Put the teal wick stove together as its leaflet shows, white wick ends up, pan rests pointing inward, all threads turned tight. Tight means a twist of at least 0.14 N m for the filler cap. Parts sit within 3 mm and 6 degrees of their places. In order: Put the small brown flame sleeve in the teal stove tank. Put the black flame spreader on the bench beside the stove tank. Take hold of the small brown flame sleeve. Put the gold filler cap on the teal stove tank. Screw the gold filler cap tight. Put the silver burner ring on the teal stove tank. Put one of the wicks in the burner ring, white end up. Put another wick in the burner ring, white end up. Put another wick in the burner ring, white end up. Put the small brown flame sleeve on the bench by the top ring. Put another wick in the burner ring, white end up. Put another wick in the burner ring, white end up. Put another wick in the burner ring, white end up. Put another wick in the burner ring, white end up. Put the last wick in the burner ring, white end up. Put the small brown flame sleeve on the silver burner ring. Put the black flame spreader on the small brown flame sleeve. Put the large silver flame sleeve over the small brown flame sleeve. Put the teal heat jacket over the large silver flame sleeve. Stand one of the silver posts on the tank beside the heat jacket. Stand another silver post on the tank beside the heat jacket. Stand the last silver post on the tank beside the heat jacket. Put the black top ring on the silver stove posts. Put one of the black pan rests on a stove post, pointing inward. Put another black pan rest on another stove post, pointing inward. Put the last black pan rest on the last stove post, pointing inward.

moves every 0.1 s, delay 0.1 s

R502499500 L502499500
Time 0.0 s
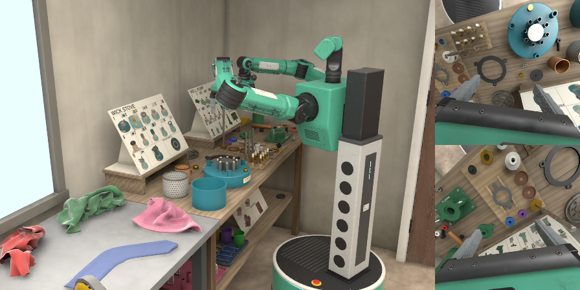C518 R536641875500600500425500434110e621600912 L506631781500600500424500435110e514593690

L501499500
L499499499500499500500
L495500497500498500500e502499497
L491501495501496501500e504500495
L487501493501494501500e504501495
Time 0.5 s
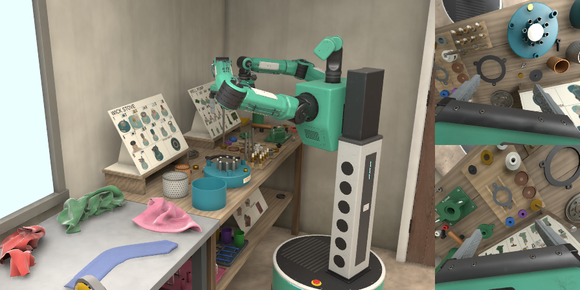C518 R536641875500600500425500434110e621600912 L505632781500600500425500434110e514593690

L483502491501493501500e505501494
L480504489500492501500e505501494
L477505486500491501500e506502492
R501499500 L475507483501490501500e508503491
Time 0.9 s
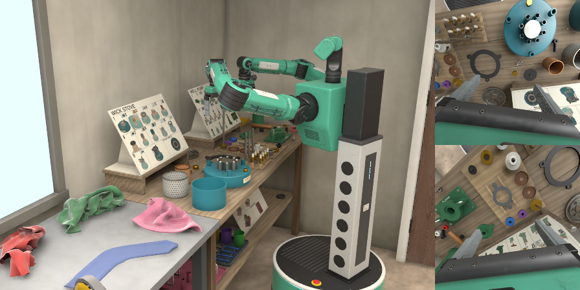C518 R536641875500600500425500434110e621600912 L497633777499600501433500426110e516594687

L473509480501488501500e508505490
L471511477500488501500e507507490
L472513474500488501500e507509490
L473515472500488501500e507511490
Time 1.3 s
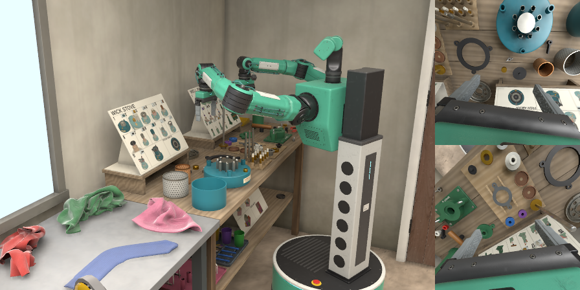C518 R536641875500600500425500434110e621600912 L484637769498600502446501416110e520596682

L474516471500488500500e506512491
L475518470500489500500e506513491
L477520471499489500500e505515491
L480520472499490500500e504513493
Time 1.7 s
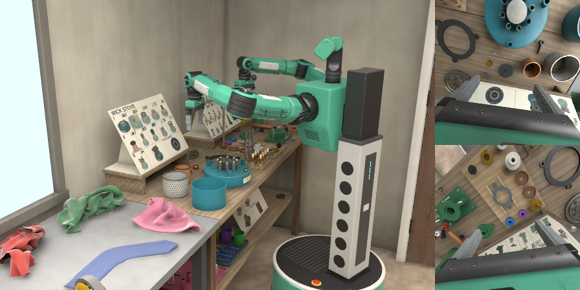C518 R536641875500600500425500434110e621600912 L472645756498600503462502408110e524601677

L483520473499491500500e503515494
L487519475498492500500e502515495
L489518478498493500500e502512496
L491516481499494499500e501510497
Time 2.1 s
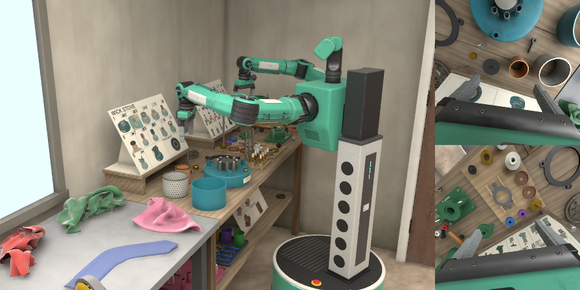C518 R536641875500600500425500434110e621600912 L464655744499600501476501403110e527607674

L494513485499495499500e500509498
L497510489499497500500e500506499
L498506493499498500500e499505500
L500502496
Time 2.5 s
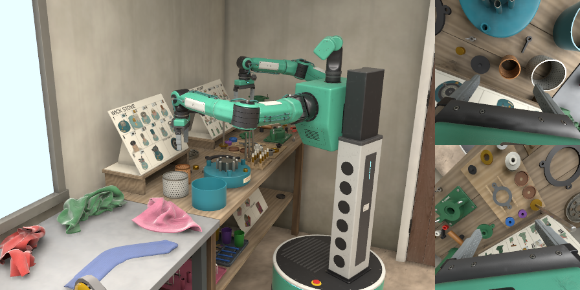C518 R536641875500600500425500434110e621600912 L461661737500600500483500402110e528610672

hold
hold
L501498500
hold
hold
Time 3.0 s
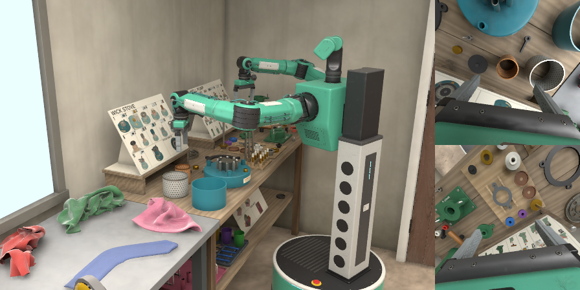C518 R536641875500600500425500434110e621600912 L460662736500600500484500401110e528611672

hold
L503498500
L503497500
hold
hold
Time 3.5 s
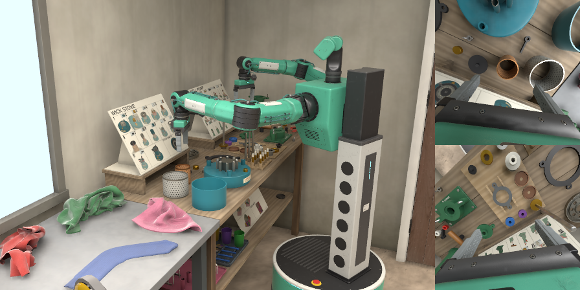C518 R536641875500600500425500434110e621600912 L461662736500600500484500401110e528610672

hold
L501517500500500500489
L501536500500500501478
L502543500
L502539500
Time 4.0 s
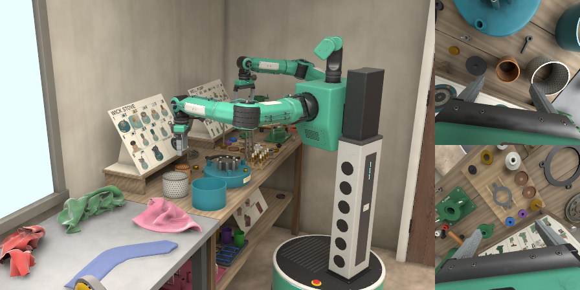C518 R536641875500600500425500434110e621600912 L460670736500600500484500401088e528610672

L502523500501500500500
L501507500
hold
L502498500
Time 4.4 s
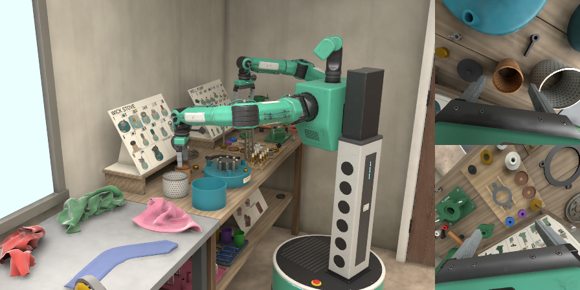C518 R536641875500600500425500434110e621600912 L460681736500600500484500401088e527610673

L502500499
L501507499
L500514499
L500518500
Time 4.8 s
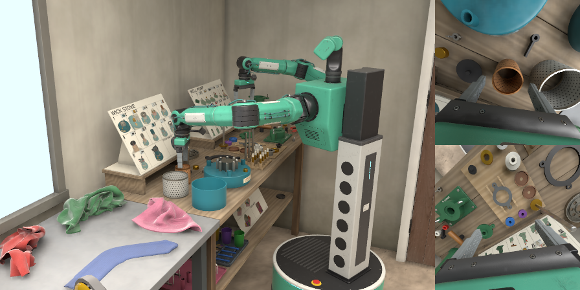C518 R536641875500600500425500434110e621600912 L461682736500600500484500401088e527610673

L501518500
L502511500
L501503500
hold
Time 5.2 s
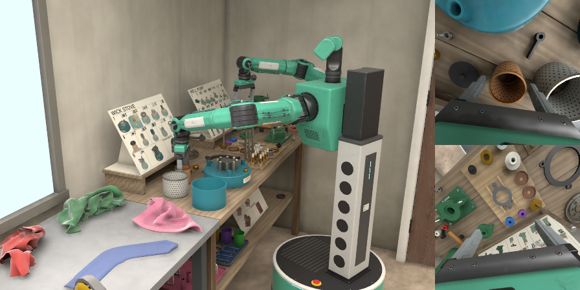C518 R536641875500600500425500434110e621600912 L460690736500600500484500401088e526610674

hold
L501499500500500500460
L501499500500500500460
L502499500500500500460
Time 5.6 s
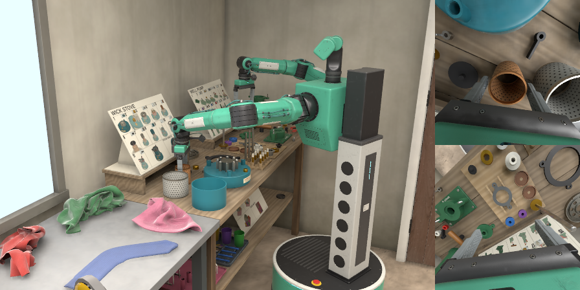C518 R536641875500600500425500434110e621600912 L460690736500600500484500401069e525610674

L502498500500500500490
L501498500500500500490
L501498500500500500490
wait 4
L502483499
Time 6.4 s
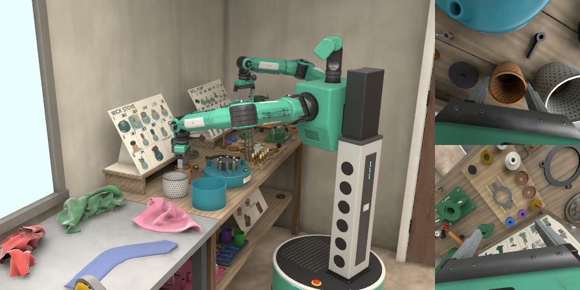C518 R536641875500600500425500434110e621600912 L460690736500600500484500401068e525610674

L503466500e506502495
L508455501
L515451502
L523452503
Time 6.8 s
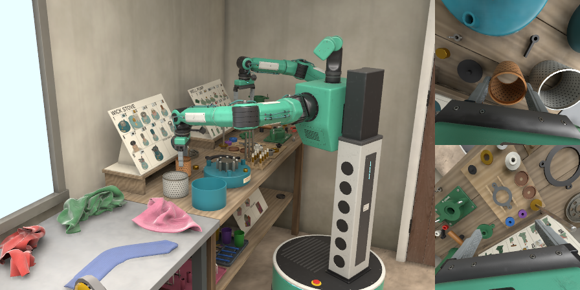C518 R536641875500600500425500434110e621600912 L462678736500600500484500401068e528610672

L531458504
L538465505500500500500
L544471505
L549478506e520498489
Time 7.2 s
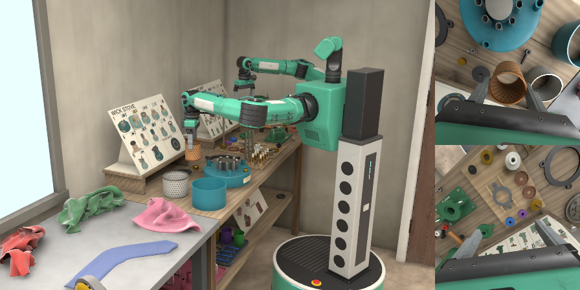C518 R536641875500600500425500434110e621600912 L474660738500600500484500401068e536607668

L552486506
L552494506
L551499507
L547503507
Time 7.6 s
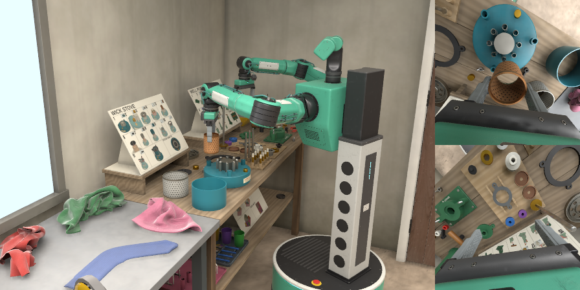C518 R536641875500600500425500434110e621600912 L495654741499600500484500401068e546605663

L538506505
L523505503
hold
hold
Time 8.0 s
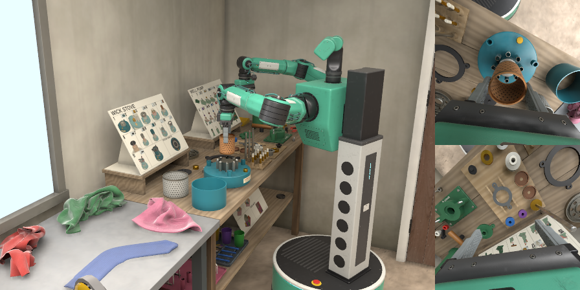C518 R536641875500600500425500434110e621600912 L511656743499600500484500401068e553603660

hold
L501500500e496504501
L500502500
L500505500
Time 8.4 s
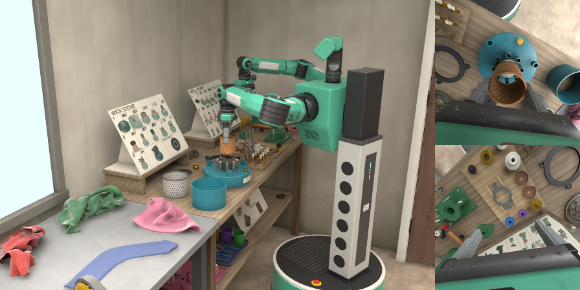C518 R536641875500600500425500434110e621600912 L511656743500600500484500401068e553604660

L501507500
L501508500
L501510499
L502512499
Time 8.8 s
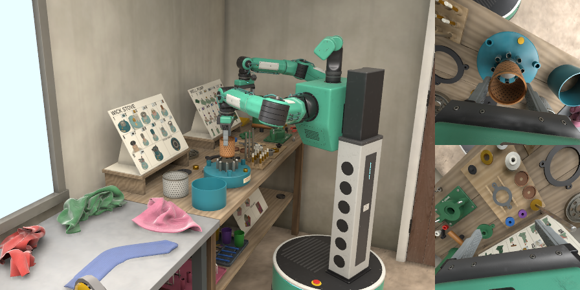C518 R536641875500600500425500434110e621600912 L510659743500600500484500401068e553604660

L502511500
L502506500
hold
hold
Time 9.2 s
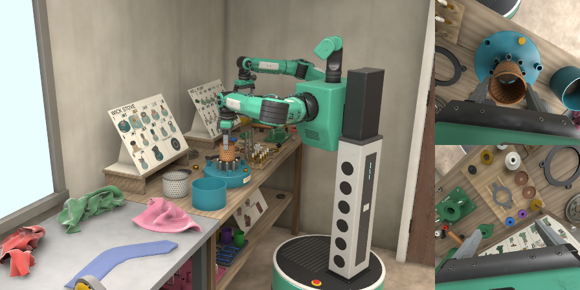C518 R536641875500600500425500434110e621600912 L510664743500600500484500401068e553603660

hold
L501499500500500500511
hold
hold
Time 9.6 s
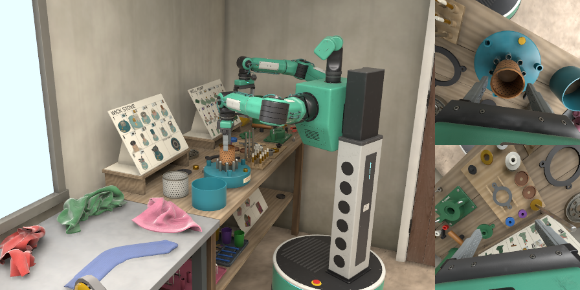C518 R536641875500600500425500434110e621600912 L510664743500600500484500401079e553603660

hold
L500491500
L497477500500500501500
L491471500500499503494e495504501
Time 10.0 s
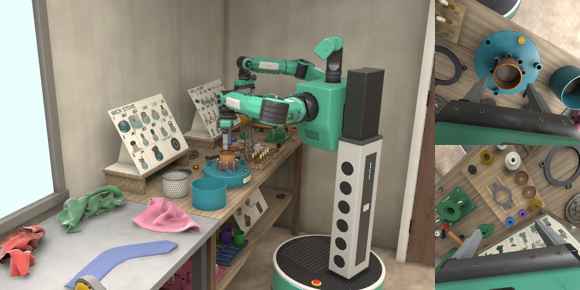C518 R536641875500600500425500434110e621600912 L510662743500600500484500401079e553603660

L484474500500498504500
L475485501500498506488
L466496504500497508500
L462508508501496510488
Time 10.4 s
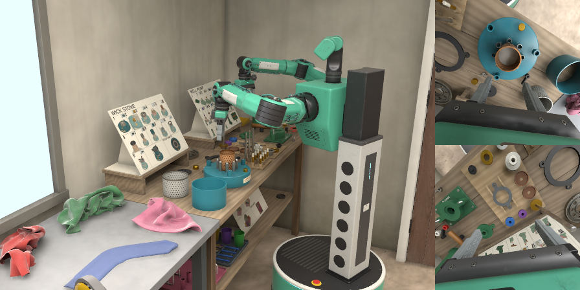C518 R536641875500600500425500434110e621600912 L501653743492600500486499401063e550604661

L460519513501496512500
L462528516501496512490e472508514
L465533520501497512500
L470536522501497511492
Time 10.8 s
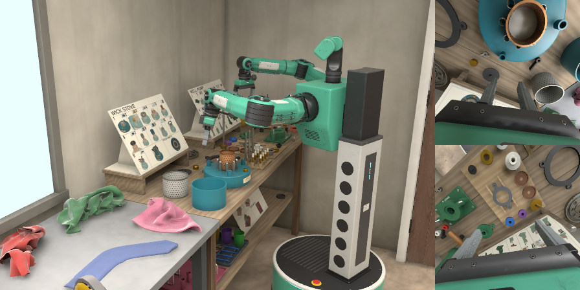C518 R536641875500600500425500434110e621600912 L483663749477597500493498400041e540606666

L476538523501497510500
L480539524501498509493
L483541524501498508500
L487541521502498507497
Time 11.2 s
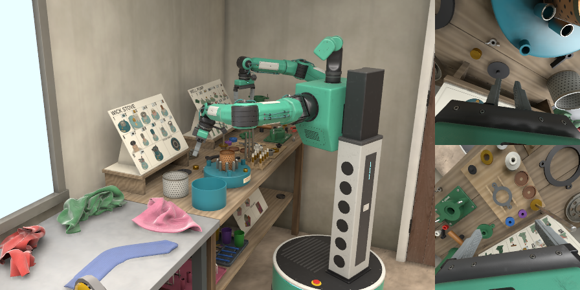C518 R536641875500600500425500434110e621600912 L472680759464593499497498400026e527610673

L491537517502498506500
L495525511
L499511505
L501501500500500501500
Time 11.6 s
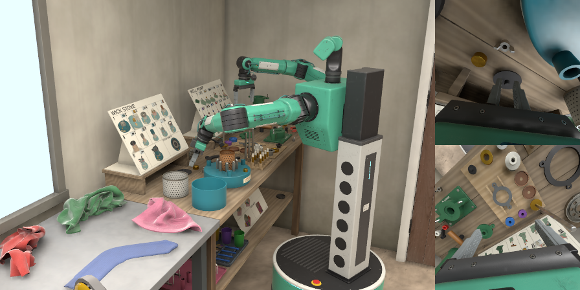C518 R536641875500600500425500434110e621600912 L467694765458591500500500400023e517615680

hold
L502499500
L498501500
L493504499
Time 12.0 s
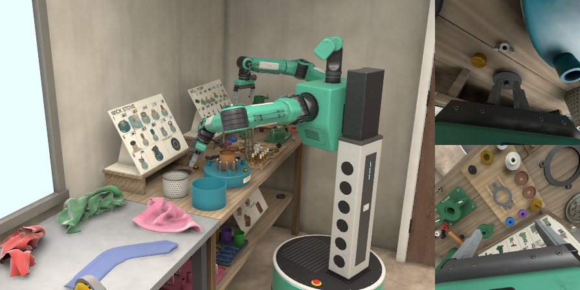C518 R536641875500600500425500434110e621600912 L467694765458591500500500400023e517616681

L489507498
L488508498
L487508499500500501500
L487508499
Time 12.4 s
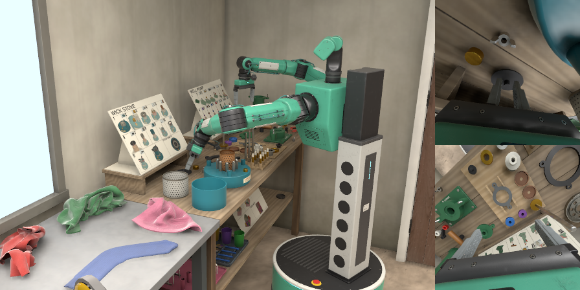C518 R536641875500600500425500434110e621600912 L462698765458591500500500400023e516617682

L491506500
L496503500
hold
hold
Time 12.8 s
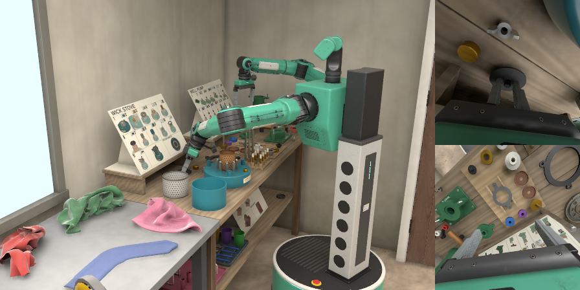C518 R536641875500600500425500434110e621600912 L458700765457590500500500400023e514618683

L501498500500500500477
hold
hold
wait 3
L514490500
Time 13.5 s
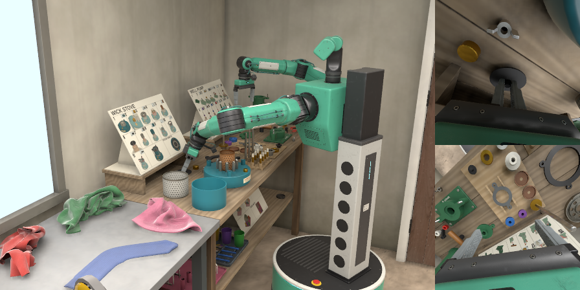C518 R536641875500600500425500434110e621600912 L458700765457590500500500400013e514618683

L525480499
L522472499500501500500
L513467498499502499500
L510457497499506498500e514495487
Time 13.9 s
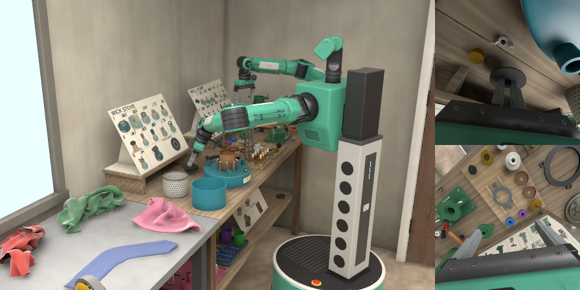C518 R536641875500600500425500434110e621600912 L466691764457590500499500400013e517615680

L513449495499511497500
L518447492498517496500
L523449489497522495500
L528453487497528495500
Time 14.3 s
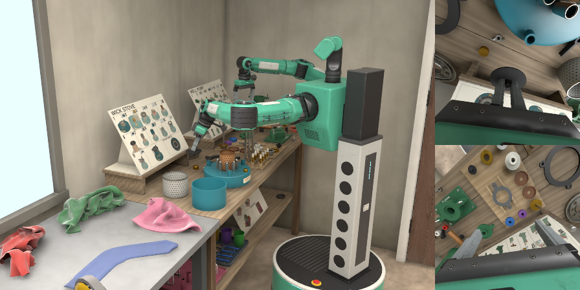C518 R536641875500600500425500434110e621600912 L472670762463593506479498402013e526611674

L532458485498532495500e535493479
L534465484499534495500e537499478
L535472483501535496500
L535480483502535497500
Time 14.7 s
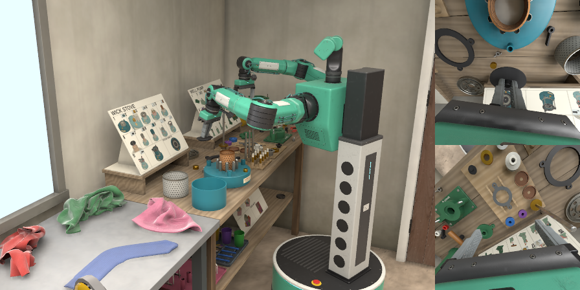C518 R536641875500600500425500434110e621600912 L486654755475595519435499424013e542608664

L535487483503535499500e536509486
L535494483504536500500e536516486
L535500483505535501500e536518488
L533508484506533502500e535520490
